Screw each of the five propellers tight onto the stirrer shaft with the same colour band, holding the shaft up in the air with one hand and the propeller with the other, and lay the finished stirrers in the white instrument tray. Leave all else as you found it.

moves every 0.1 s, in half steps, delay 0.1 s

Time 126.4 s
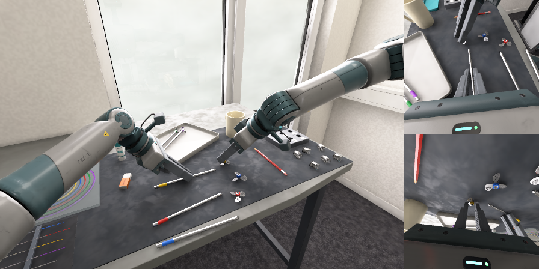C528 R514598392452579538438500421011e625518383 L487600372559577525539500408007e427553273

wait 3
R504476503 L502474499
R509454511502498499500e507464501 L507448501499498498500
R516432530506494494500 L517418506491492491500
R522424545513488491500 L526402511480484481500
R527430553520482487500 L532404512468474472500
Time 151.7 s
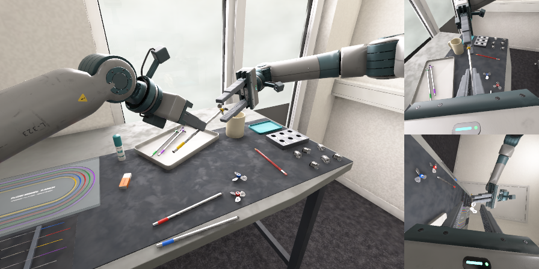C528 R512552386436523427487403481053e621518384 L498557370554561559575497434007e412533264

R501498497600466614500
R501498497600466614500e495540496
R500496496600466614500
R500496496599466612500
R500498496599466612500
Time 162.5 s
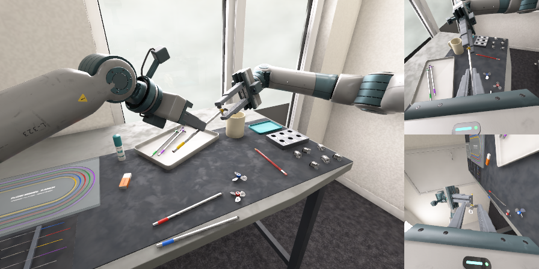C528 R512553386436521426538592493035e619540379 L498557370554561559575497434007e412533264

R501498497418526406500
R501498497407530394500e500460512
R498498496404532388500
R500498496402532385500
R500498496400532386500
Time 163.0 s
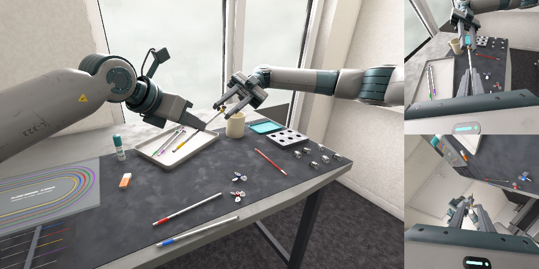C528 R512553386436520426573544448035e620535381 L498557370554561558575497434007e412533264

R501498497400532386500e493458513
R501498497400530386500
R501498497400530386500
R500496496400530386500
R500496496400530386500
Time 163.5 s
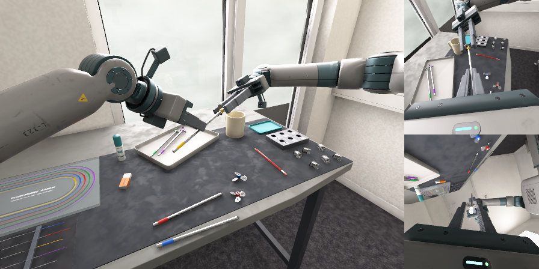C528 R512553387436521426555446437035e621527382 L498557370554561558575497434007e412533264

R500496496401532388500e487456509
R500496496401532388500
R500496496400532386500
R500498496400532386500
R500498496400532386500
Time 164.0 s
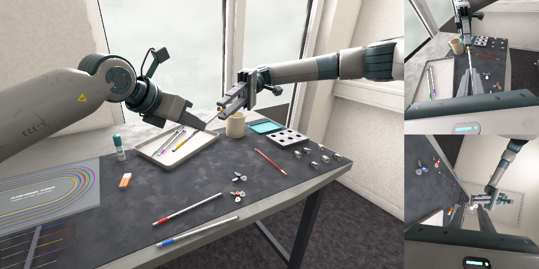C528 R512553386436521426482402488035e620518384 L498556370554561558575497434007e412533264

R501498497400532386500e479462507
R501496497400532386500 Le501498502
R501496497400532386500
R500496496401532388500
R500498496403532387500
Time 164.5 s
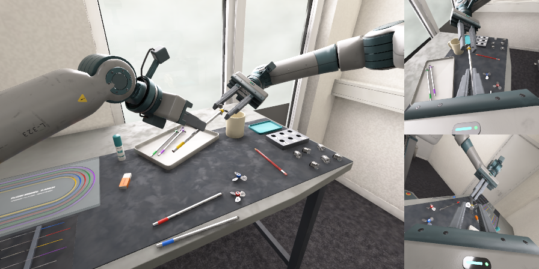C528 R512553386436520426426457552035e617510385 L498556370554560559575497434007e412533264

R500498496401530388500
R499496498400530386500e465460503
R498498496400530386500
R500496496400530386500
R500498496400530386500e460462502
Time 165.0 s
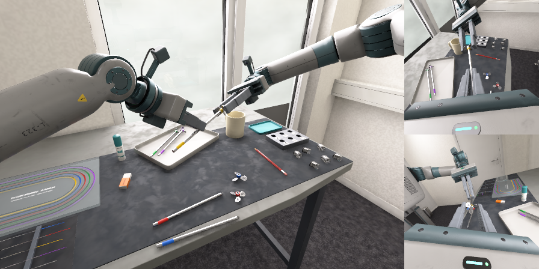C528 R511553386435520426445554563035e614502385 L498557370554561559575497434007e412533264

R500496496400530386500
R501496497399530387500
R501496497404530393500e454466500
R501496497430522422500
hold
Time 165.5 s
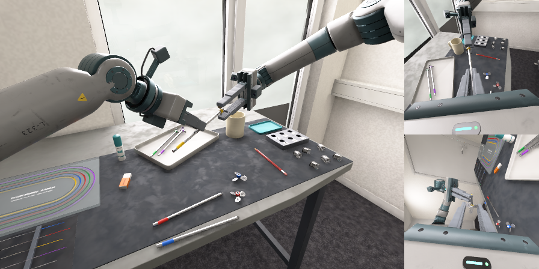C528 R511553386436521426518598512035e608494385 L498557370554561558575497434007e412533264

R500496496483506482500
hold
hold
hold
R499498498500500500518
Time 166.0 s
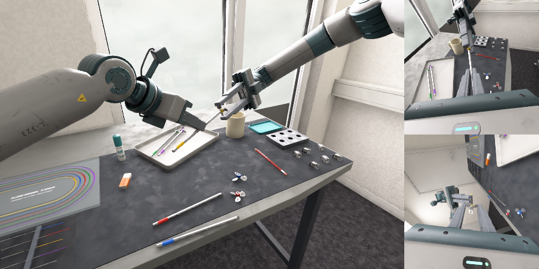C528 R512553386436521426538592494035e606491385 L498557370554561559575497434007e412533264

hold
hold
hold
R500498496504498507500
R500496496528490535500
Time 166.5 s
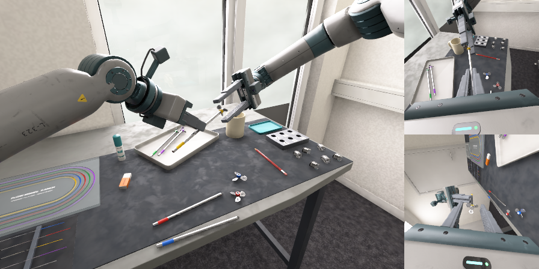C528 R511553386436521426538592494053e605491385 L498557370554561559575497434007e412533264

R500498496558480568500
R501498497582474594500e522538502
R502498499594470608500
R501498497598470611500
R501498497599468612500
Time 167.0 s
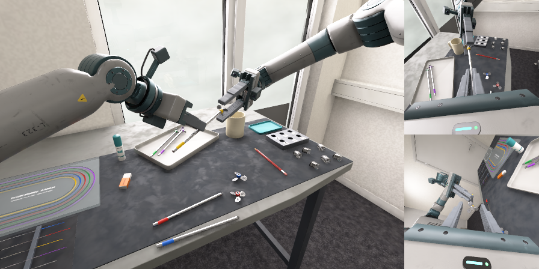C528 R511553386436520426487592536053e609496386 L498557370554561559575497434007e412533264

R501498497600468614500e522546499
R501498497600468614500
R501498497600468614500
R501498497600468614500e514540497
R501498497600470614500
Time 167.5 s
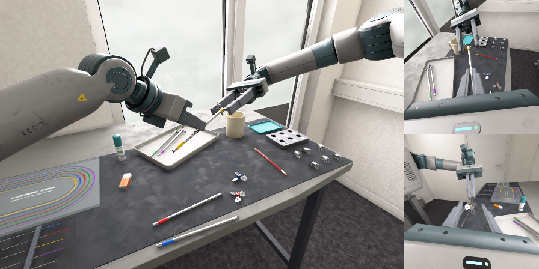C528 R511553386437521425427518566053e615505385 L498557370554561559575497434007e412532264

R499496498600468614500
R498496496600468614500
R501496497599468612500
R501498497599468612500e507542496
R501498497600468614500
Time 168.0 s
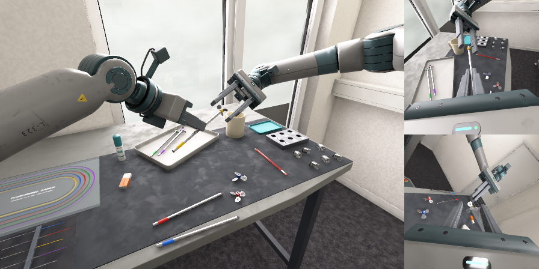C528 R511553386436522426440426530053e618513385 L498557370554561559575497434007e412533264

R498498496600468614500
R498498496600468614500e500542496
R500498496600468614500
R501498497600468614500
R501498497599468612500
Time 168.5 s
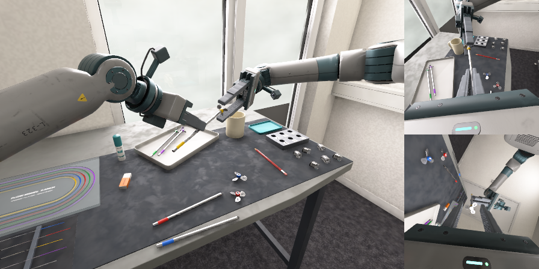C528 R511553386436522426512408462053e620521384 L498557370554561559575497434007e412533264

R499496498599468612500e493540495
R498496496599466612500
R498496496600466614500
R500498496600466614500
R500498496600468614500e487544493
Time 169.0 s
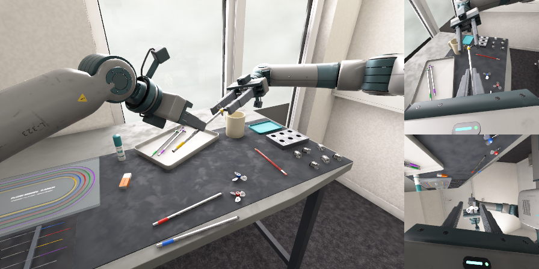C528 R511553386436521426572482432053e621529382 L498557370554561559575497434007e412533264

R501498497600468614500
R501498497600468614500
R501498497599466612500e481542490
R498498496594468608500
R500498496569476579500
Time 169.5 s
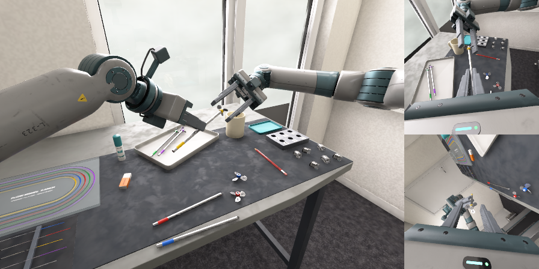C528 R512553386436521426559574469053e620537380 L498557370554561559575497434007e412533264

R498498496540486547500
hold
hold
R500498496503500501500
hold
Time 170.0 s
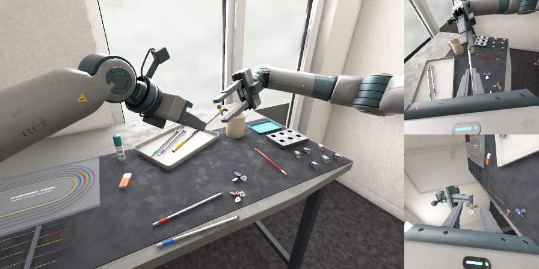C528 R511553386436520426537593493053e618541379 L498557370554561559575497434007e412533264

hold
hold
R501498497500500500476
hold
hold
hold
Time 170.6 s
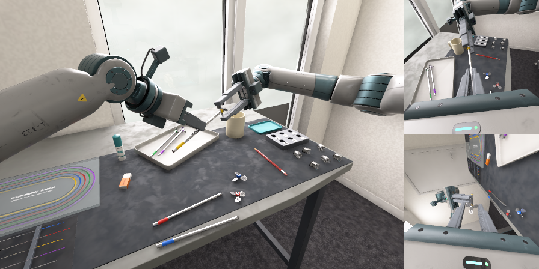C528 R512553386436521426537593494035e618541379 L498557370554561559575497434007e412533264

R499496498494502494500
R499496498471510468500e497484506
R499496498444518435500
R500496496423526410500
R500496496412528398500
